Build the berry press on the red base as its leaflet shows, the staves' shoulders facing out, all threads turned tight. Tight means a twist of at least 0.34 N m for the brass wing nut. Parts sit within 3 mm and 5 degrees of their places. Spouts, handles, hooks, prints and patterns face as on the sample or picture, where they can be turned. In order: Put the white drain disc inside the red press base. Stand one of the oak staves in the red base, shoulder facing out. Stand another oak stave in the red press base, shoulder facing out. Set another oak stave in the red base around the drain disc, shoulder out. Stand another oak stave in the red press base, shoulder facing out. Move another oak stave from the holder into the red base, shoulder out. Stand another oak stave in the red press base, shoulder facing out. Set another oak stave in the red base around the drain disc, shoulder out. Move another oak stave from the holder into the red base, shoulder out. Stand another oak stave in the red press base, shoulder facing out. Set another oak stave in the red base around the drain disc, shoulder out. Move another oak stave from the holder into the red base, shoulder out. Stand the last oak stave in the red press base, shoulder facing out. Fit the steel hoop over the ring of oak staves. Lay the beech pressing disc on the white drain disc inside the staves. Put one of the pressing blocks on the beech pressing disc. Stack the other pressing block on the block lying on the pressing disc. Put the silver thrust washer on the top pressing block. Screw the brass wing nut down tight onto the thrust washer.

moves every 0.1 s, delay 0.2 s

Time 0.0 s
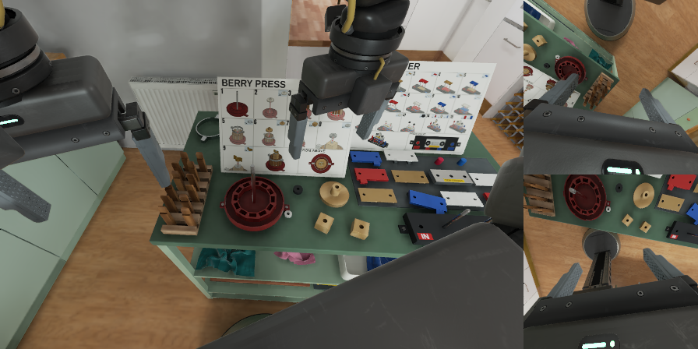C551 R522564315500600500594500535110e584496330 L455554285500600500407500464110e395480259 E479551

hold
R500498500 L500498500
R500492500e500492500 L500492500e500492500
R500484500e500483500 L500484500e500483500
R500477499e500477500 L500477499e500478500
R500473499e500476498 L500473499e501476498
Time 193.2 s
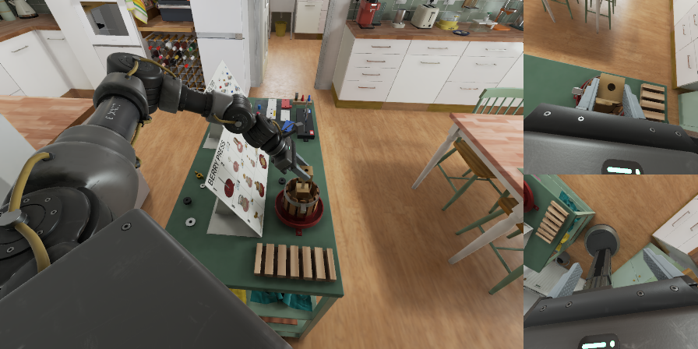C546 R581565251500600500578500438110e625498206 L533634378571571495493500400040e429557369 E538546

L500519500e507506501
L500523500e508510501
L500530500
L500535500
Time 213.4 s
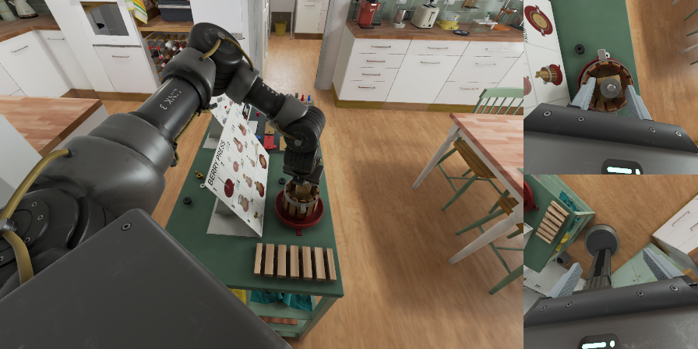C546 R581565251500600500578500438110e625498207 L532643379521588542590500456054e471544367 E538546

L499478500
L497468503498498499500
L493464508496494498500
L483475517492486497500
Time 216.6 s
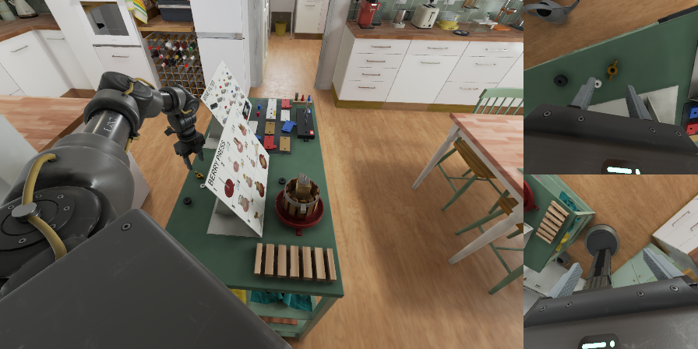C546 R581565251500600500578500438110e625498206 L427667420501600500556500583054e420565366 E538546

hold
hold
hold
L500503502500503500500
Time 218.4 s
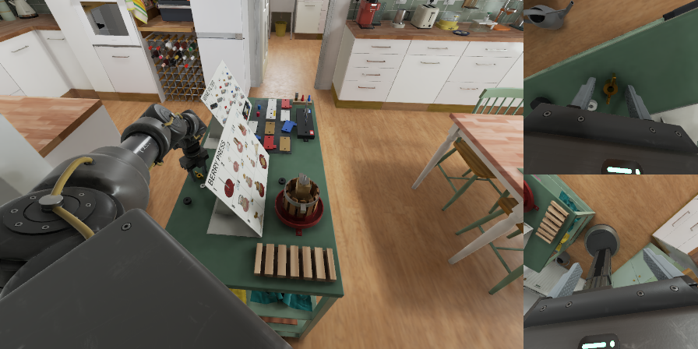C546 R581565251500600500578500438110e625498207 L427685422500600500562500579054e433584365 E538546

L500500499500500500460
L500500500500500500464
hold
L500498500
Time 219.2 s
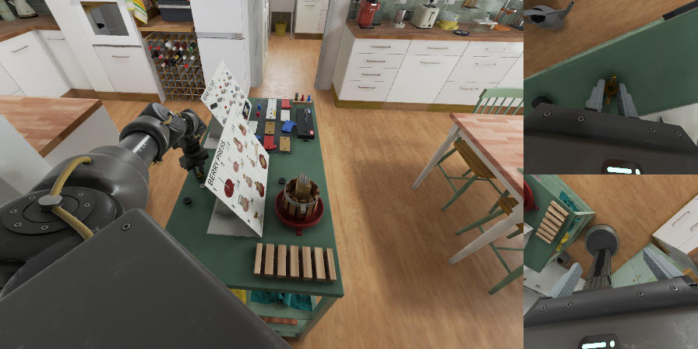C546 R581565251500600500578500438110e625498206 L427683422500600500562500579023e432582365 E538546

L506452497
L508448496
L509447495
L510447496
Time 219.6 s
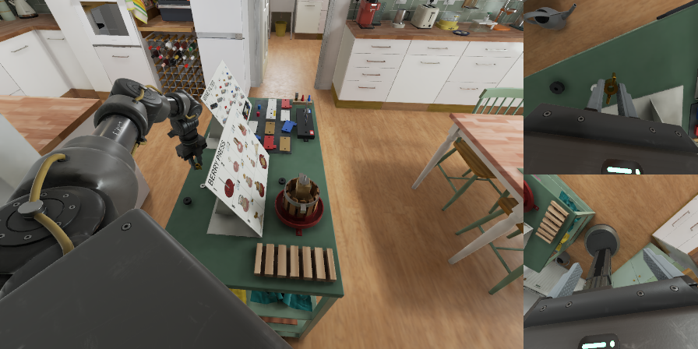C546 R581565251500600500578500438110e625498207 L429666421500600500562500579023e422567366 E538546

L510447496e491468497
L511447495
L511446495
L512447495
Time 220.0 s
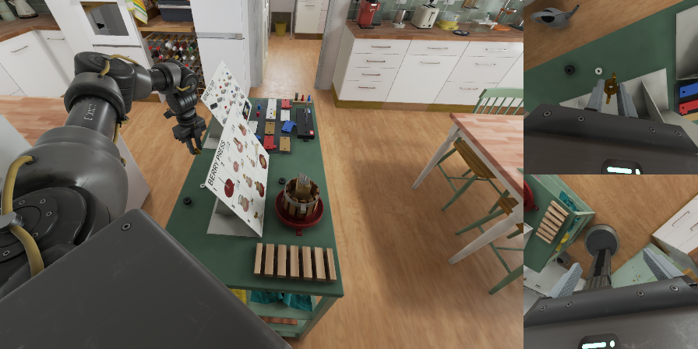C546 R581565251500600500578500438110e625498207 L432644420500600500562500578023e415553365 E538546

L518450493e502473497
L525454490e507467497
L535463486e511470498
L542473483e513477499
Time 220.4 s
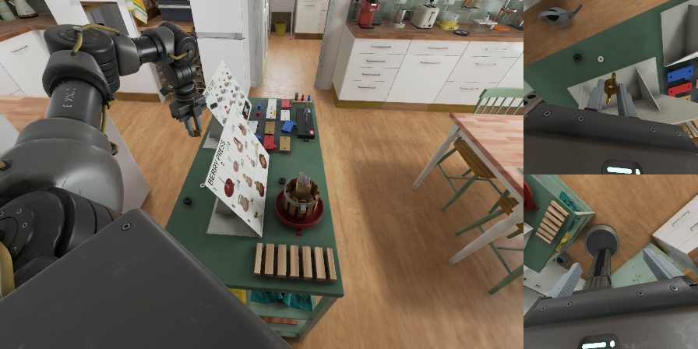C546 R581565251500600500578500438110e625498207 L438622417500600500562500579023e414541363 E538546

L547486481e517482501
L549496480e519489503
L550503479e522495505
L550505480500500499500
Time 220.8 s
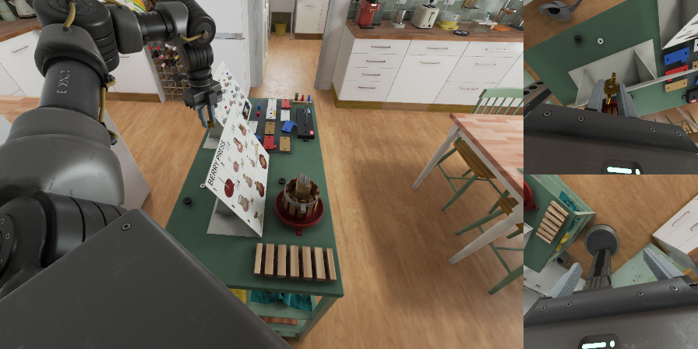C546 R581565252500600500578500438110e625498207 L455610411499600501562500579023e419531363 E538546

L550506480
L550507479
L551508479
L550511480
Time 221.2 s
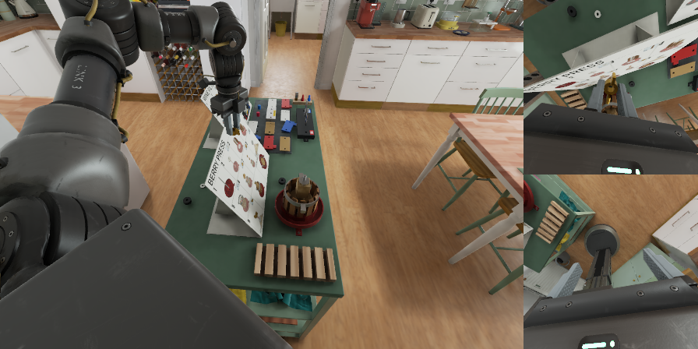C546 R581565251500600500578500438110e625498207 L476612402500600501562500579023e429529365 E538546

L547516482e536504504
L544521483
L537525486
L531526489
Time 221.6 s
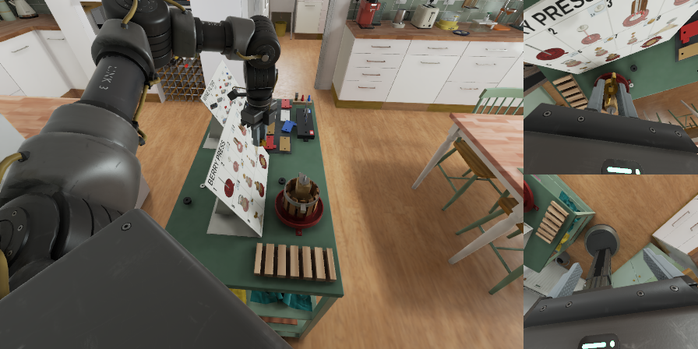C546 R581565251500600500578500438110e625498207 L497617394500600500562500579023e444531367 E538546

L524524491
L518519492
L512513494
L507508496
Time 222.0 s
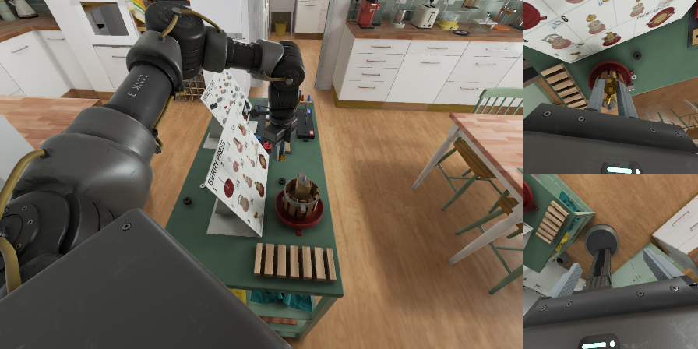C546 R581565251500600500578500438110e625498207 L511627388500600500562500579023e457537368 E538546

L503503498
L501500499
hold
L500500500
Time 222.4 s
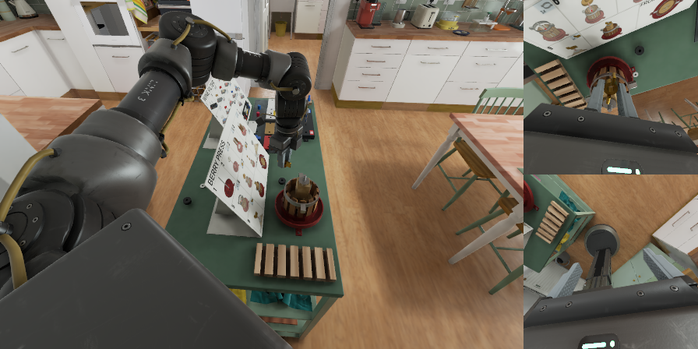C546 R581565251500600500578500438110e625498207 L514632387500600500562500579023e460540369 E538546

hold
hold
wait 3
L507500495
L516500491
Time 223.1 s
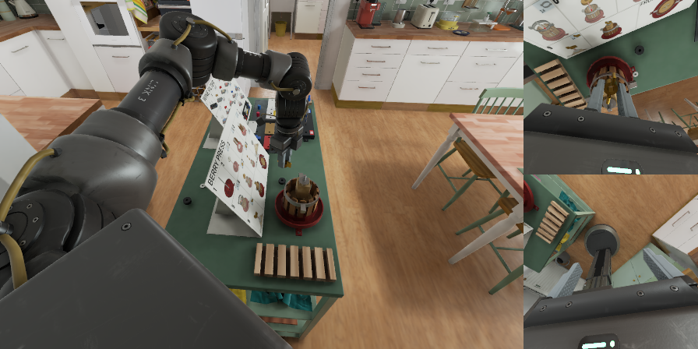C546 R581565251500600500578500438110e625498207 L515632387500600500562500579023e461540369 E538546

L521500489
L523500488
L524500488
L523500488e520499495
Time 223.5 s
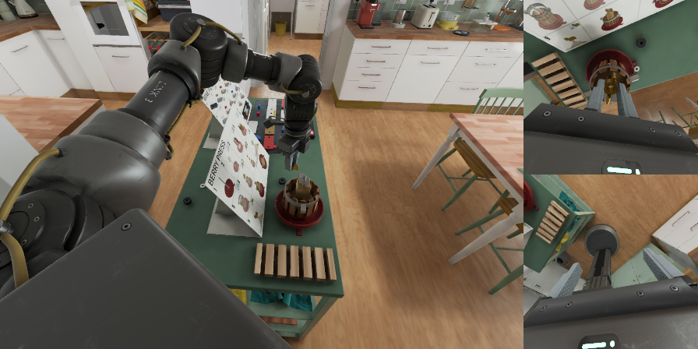C546 R581565251500600500578500438110e625498207 L521632383500600500562500579023e465540368 E538546

L518501490e518499495
L514503492e514500496
L508505496
L503507499
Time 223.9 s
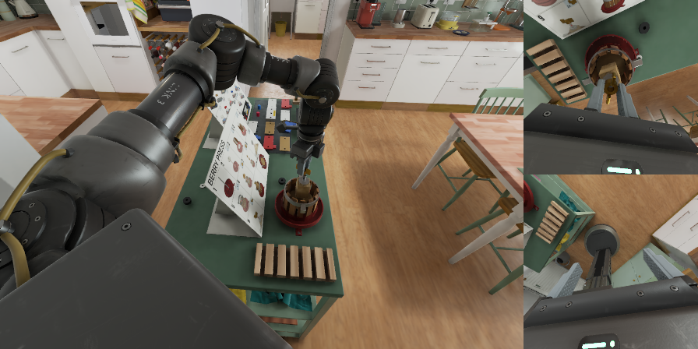C546 R581565251500600500578500438110e625498207 L530632379500600500562500579023e474540366 E538546

L500508500
L499508500
L500505499
hold
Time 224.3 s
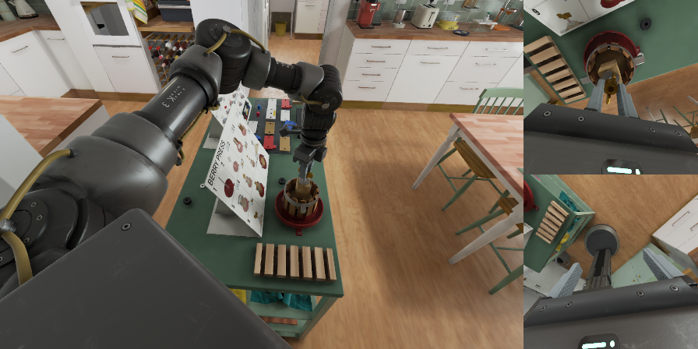C546 R581565251500600500578500438110e625498207 L531635378500600500562500579023e476542365 E538546

hold
L500499500
L500500500
L500503500
L500507500
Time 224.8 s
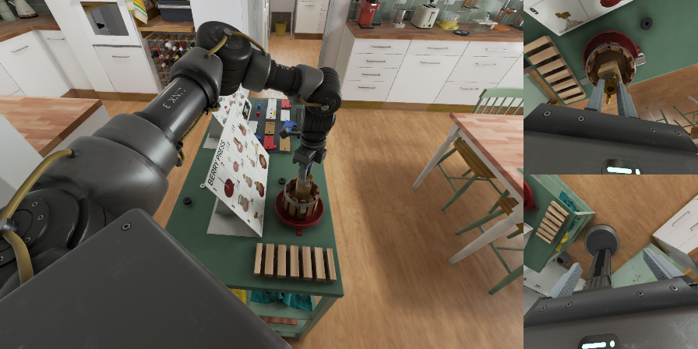C546 R581565251500600500578500438110e625498207 L531636378500600500562500579023e476543366 E538546

L500508500
L500508500
hold
L500503499
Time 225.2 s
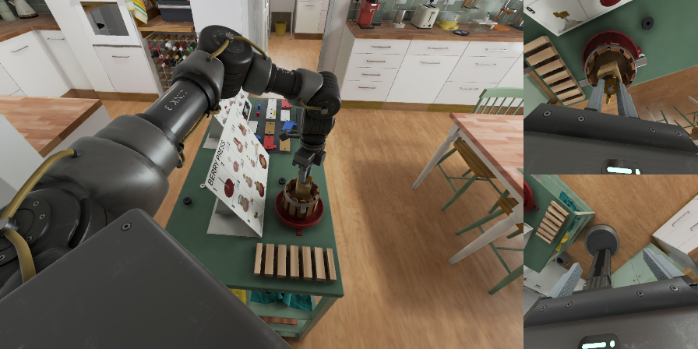C546 R581565251500600500578500438110e625498207 L531639378500600500562500579023e477545366 E538546

hold
hold
L500503499500513500500
L500503499500528500500
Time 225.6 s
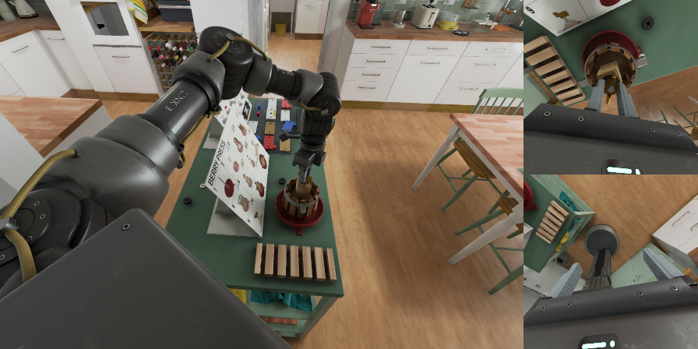C546 R581565251500600500578500438110e625498207 L531639378500600500562500579023e477545366 E538546

L500503499500542500500
L500502499500550500500
L499502499500555500500
L499502498500555500500
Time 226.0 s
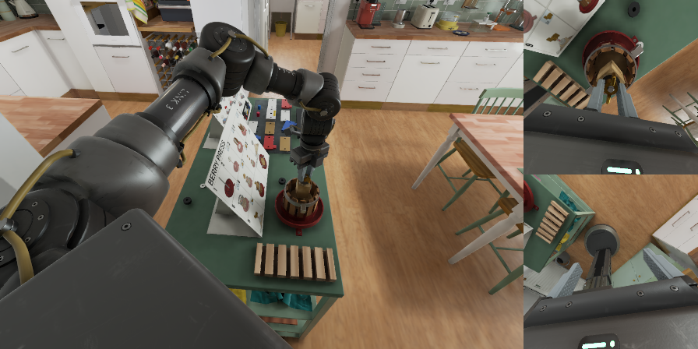C546 R581565251500600500578500438110e625498207 L532639378500600500590500544023e478543365 E538546

L499502498500556500500e500499500
L499501498499556500500
L499501499499556500500e498502501
L498501499500554500500
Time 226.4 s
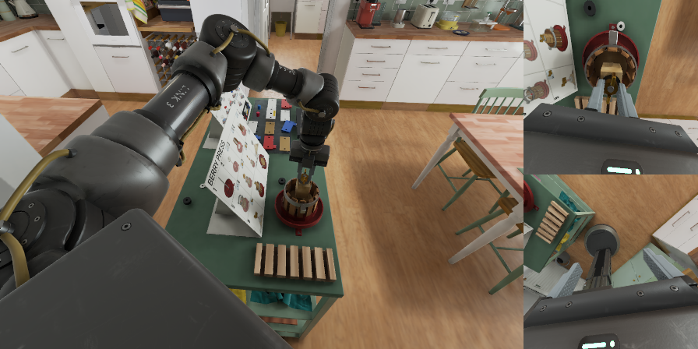C546 R581565251500600500578500438110e625498207 L531639378500600501594500466023e478541364 E538546

L498500499500546500500e498502501
L498500499500537500500
L498500499500521500500
hold
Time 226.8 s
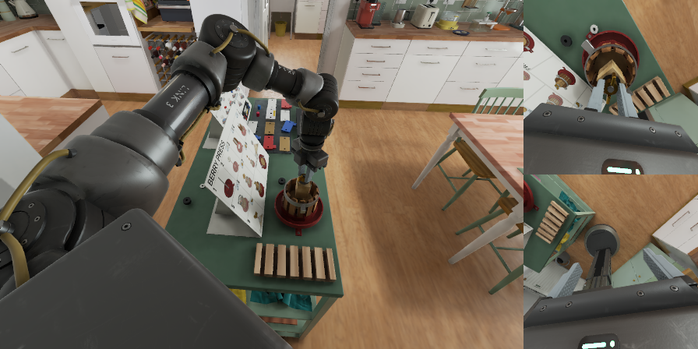C546 R581565251500600500578500438110e625498207 L531639378501600500549500413023e478540365 E538546

hold
L498500499500501501537
hold
L498500499500500500500
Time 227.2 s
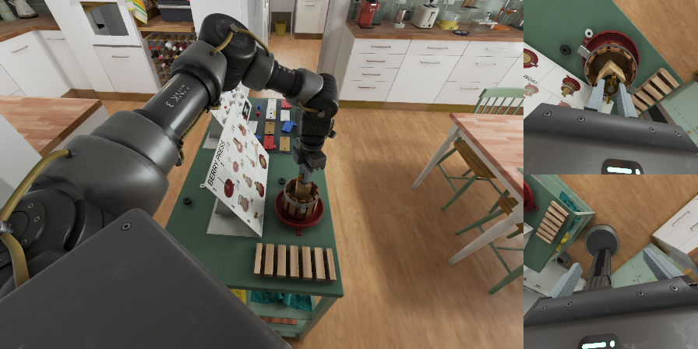C546 R581565251500600500578500438110e625498207 L531639378501600500538500407023e478540365 E538546

hold
hold
hold
L500499501
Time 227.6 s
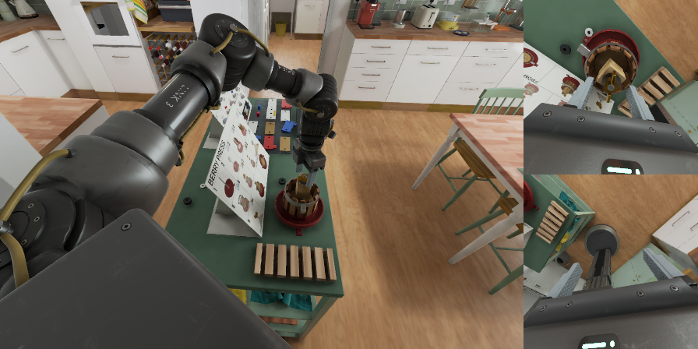C546 R581565251500600500578500438110e625498207 L531639378500600500537500407060e478540365 E538546

L499493503
L497488505500499500500
L491491503500494500500
L484496501500488500500
L479499503500485500500
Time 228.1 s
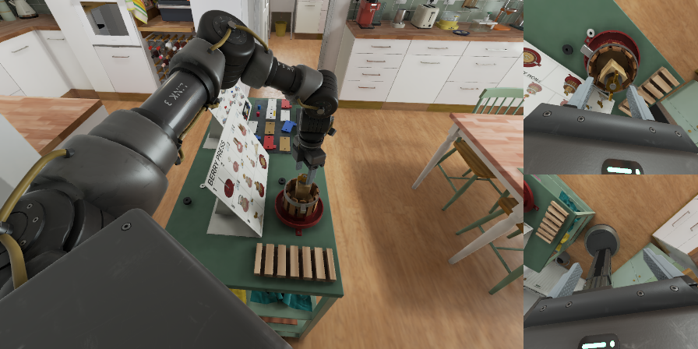C546 R581565251500600500578500438110e625498207 L530637379500600500538500407060e477539365 E538546

L477500507500485500500
L481501512499485500500
L487501516500485500500
L495500518500485500500
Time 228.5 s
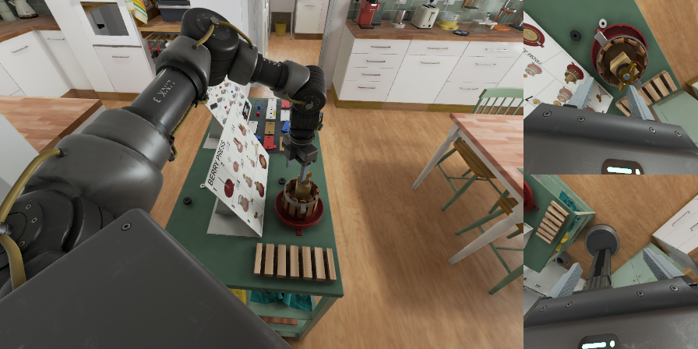C546 R581565251500600500578500438110e625498207 L523636381500600500555500416060e469539367 E538546

L503500517500485500500
L511500513500485500500
L516501507500485500500
L519500499500485500500
